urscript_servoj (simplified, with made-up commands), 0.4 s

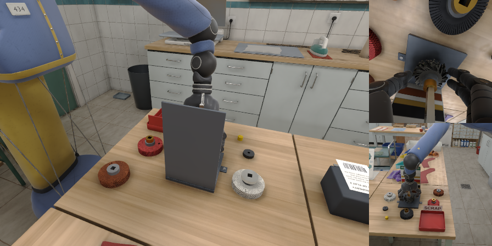R joints 105 17 -135 80 -70 7 142, 898 -258 58, 6 -37 -93, 99 15 0, 82, tips 0 -54 177, 15 50 178, -15 52 178. Torso joints 699. Camera 952 -726 460, -18 82 -54, 97 22 1
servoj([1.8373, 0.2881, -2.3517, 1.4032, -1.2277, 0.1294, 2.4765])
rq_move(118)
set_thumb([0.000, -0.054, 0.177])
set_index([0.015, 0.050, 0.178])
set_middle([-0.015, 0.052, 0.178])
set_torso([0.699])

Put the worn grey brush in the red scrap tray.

servoj([1.8764, 0.2972, -2.3402, 1.4252, -1.2548, 0.1502, 2.4715])
rq_move(144)
set_thumb([0.000, -0.040, 0.176])
set_index([0.015, 0.037, 0.177])
set_middle([-0.015, 0.037, 0.177])
